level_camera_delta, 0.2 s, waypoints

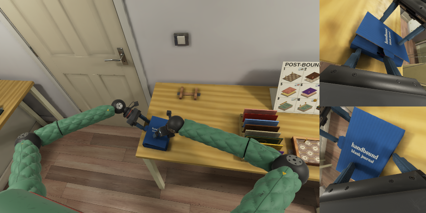R -141 1046 602, -41 87 28, 87 28 40, 110. L -249 1056 674, 72 61 -33, -16 -32 -93, 66. Base. Camera 1098, -12 79 60, 99 16 0

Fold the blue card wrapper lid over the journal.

R500501500501499498499 L496498503499518508500 B500500500
